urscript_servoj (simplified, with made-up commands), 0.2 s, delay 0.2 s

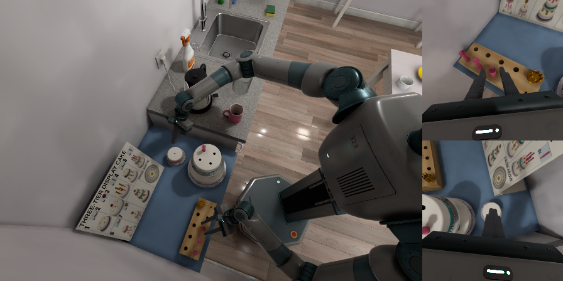R joints 42 53 -54 88 -110 59 -16, 670 -363 209, 33 29 -90, 66 -75 0, 0. L joints 16 15 -56 101 -15 -82 -112, 566 74 100, 64 11 -76, 18 -98 0, 39. Torso joints 928. Base. Camera 568 111 1196, -8 -41 -91, -99 15 2
right: servoj([0.7349, 0.9256, -0.9377, 1.5425, -1.9135, 1.0312, -0.2772])
right: rq_move(255)
left: servoj([0.2823, 0.2584, -0.9724, 1.7645, -0.2696, -1.4235, -1.9583])
left: rq_move(176)
set_torso([0.928])
set_base([0.000, 0.000, 0.0000])

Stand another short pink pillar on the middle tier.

right: rq_move(254)
left: servoj([0.2908, 0.2562, -0.9706, 1.7259, -0.2637, -1.3889, -1.9520])
set_base([0.000, 0.000, 0.0002])
